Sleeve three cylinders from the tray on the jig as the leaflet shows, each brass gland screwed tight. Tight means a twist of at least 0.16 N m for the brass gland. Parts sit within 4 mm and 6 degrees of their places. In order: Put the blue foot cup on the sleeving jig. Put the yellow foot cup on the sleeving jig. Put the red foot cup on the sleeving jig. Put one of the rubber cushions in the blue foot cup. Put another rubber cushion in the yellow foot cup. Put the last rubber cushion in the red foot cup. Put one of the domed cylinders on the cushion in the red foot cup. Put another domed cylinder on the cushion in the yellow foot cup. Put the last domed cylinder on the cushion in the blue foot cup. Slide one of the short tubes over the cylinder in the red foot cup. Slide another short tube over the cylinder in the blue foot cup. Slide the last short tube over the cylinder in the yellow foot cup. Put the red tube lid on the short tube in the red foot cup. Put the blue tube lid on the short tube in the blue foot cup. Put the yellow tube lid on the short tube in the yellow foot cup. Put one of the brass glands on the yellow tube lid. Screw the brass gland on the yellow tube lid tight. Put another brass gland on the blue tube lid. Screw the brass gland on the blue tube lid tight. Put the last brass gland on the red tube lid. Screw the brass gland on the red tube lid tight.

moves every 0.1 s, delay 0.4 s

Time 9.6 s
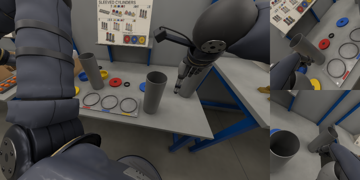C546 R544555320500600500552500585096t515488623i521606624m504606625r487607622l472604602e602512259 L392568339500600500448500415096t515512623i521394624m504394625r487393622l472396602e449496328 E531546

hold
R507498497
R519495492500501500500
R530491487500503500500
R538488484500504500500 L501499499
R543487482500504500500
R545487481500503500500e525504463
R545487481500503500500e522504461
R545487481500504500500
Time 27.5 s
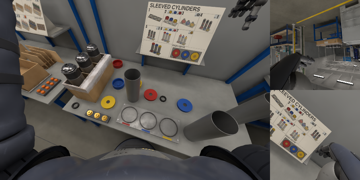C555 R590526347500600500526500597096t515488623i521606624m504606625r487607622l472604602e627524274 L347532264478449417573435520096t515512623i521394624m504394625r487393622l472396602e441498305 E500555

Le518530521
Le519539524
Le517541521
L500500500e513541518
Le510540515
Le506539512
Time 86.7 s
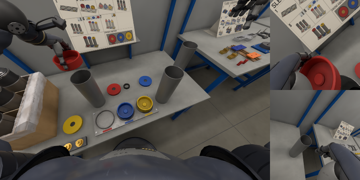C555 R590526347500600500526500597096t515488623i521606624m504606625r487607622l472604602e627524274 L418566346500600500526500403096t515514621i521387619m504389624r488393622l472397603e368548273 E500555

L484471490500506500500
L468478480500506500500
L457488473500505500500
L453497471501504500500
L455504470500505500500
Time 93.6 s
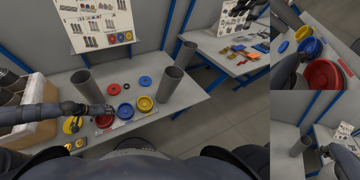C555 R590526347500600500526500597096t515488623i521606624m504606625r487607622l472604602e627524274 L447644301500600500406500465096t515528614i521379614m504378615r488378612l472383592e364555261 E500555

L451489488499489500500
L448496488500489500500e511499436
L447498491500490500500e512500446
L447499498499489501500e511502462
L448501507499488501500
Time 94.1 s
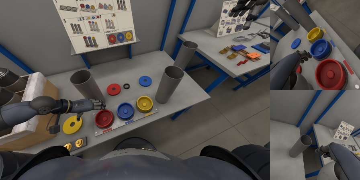C555 R590526347500600500526500597096t515488623i521606624m504606625r487607622l472604602e627524274 L436624299500600500412500452096t515528614i521379614m504378615r488378612l472383592e361550235 E500555

L452501519500488500500
L457501530500488500500
L463501538499488501500
L468501543500488501500
L474501547500489501500
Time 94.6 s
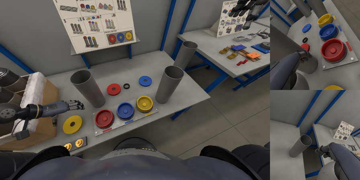C555 R590526347500600500526500597096t515488623i521606624m504606625r487607622l472604602e627524274 L404623297500600500426500432096t515528614i521379614m504378615r488378612l472383592e366550211 E500555

L478501549500490501500
L481502550501490501500
L483502551501490500500
L485501552500490500500
L486500552500491501500
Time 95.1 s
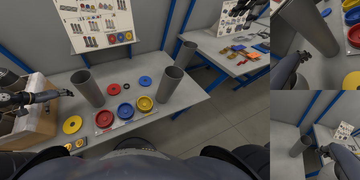C555 R590526347500600500526500597096t515488623i521606624m504606625r487607622l472604602e627524274 L385623320500600499443500418096t515528614i521379614m504378615r488378612l472383592e361550230 E500555

L486500552501490501500e505499546
L487499552501489501500e509498547
L488497552501489501500e512497547
L490495552500488501500
L492491553500487501500
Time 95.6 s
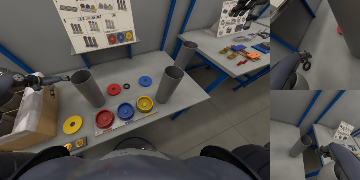C555 R590526347500600500526500597096t515488623i521606624m504606625r487607622l472604602e627524274 L376624349501600499459500409096t515528614i521379614m504378615r488378612l472383592e362550256 E500555

L497490549501485501500
L504492543501483501500
L507502534500483501500e521496533
L506525522500485501500e520503527
L503545512501487501500
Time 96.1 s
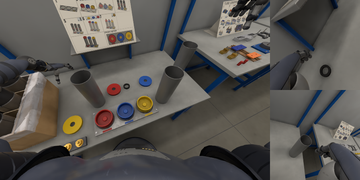C555 R590526347500600500526500597096t515488623i521606624m504606625r487607622l472604602e627524274 L370621377501600499482499402096t515528614i521379614m504378615r488378612l472383592e372549281 E500555

L501553504501490501500
L500549501500493500500
L500540499500495500500
L501528499501496501500
L501513500
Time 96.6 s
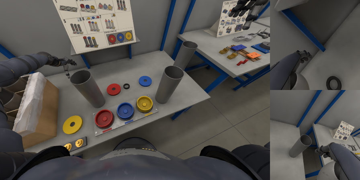C555 R590526347500600500526500597096t515488623i521606624m504606625r487607622l472604602e627524274 L372632391500600500510500401096t515528614i521379614m504378615r488378612l472383592e382554295 E500555

L500503500
L500500500500500500500
hold
Lm500501500
Lt500498502i498503503m500513503r500505502l500499499
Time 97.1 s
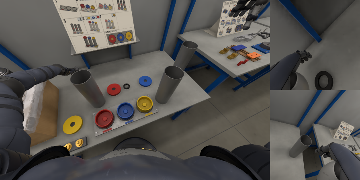C555 R590526347500600500526500597096t515488623i521606624m504606625r487607622l472604602e627524274 L373648391500600500518500402096t515528614i521379614m504378615r488378612l472383592e386562298 E500555

Lt500493505i496509506m500548498r499532506l500514509
Lt500488507i495513508m501566479r501571486l504551512
Lt500487507i496513507m502560460r502571462l507574487
Lt502491505m502532466r502545454l505561459
Lm501511482l504527458
Lt500498501m500502493r501503486l501504479
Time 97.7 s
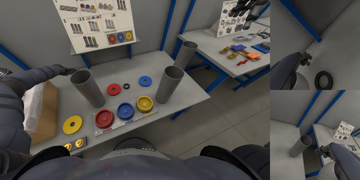C555 R590526347500600500526500597096t515488623i521606624m504606625r487607622l472604602e627524274 L373648391500600500518500402096t515522618i518386620m504424613r488414617l473401605e386562298 E500555

Lm500501495l500500492
Lt498489502i499506502r500500496l500499495
Lt499488501i500511501r500500498
Lt500488501i500512501
Lt500494500i500509500
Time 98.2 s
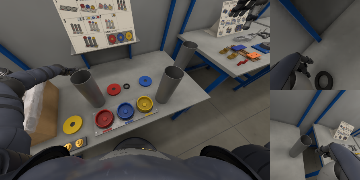C555 R590526347500600500526500597096t515488623i521606624m504606625r487607622l472604602e627524274 L373648391500600500518500402072t516512623i515394624m506456577r490460569l479462564e386562298 E500555

Lt500495501i500504501m500500499r500500499
Lt500499500i500502500
Lt500499500i500502500
Lt500495500i500506500m500500498r500500498l500500499
Lt500492500i500508500m500500497r500500497l501500497
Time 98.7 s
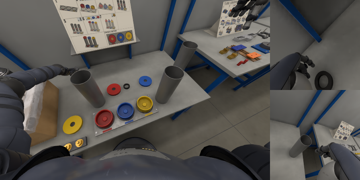C555 R590526347500600500526500597096t515488623i521606624m504606625r487607622l472604602e627524274 L373648391500600500518500402050t515498625i515409626m506456574r490460566l479461559e386562298 E500555

Lt500502500i500499500m500500501r500500501l500500501
Lt500503499
L500503500r500500502l500500502
L500505500
L500506500
L500506500
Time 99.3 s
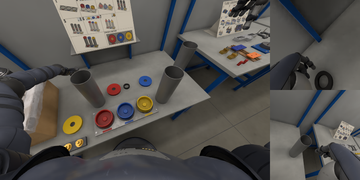C555 R590526347500600500526500597096t515488623i521606624m504606625r487607622l472604602e627524274 L373648391500600500518500402044t515494625i515414626m506457573r490460565l479461558e386562298 E500555

L500505500
L501505500
L501505499
L500505499
L499505500
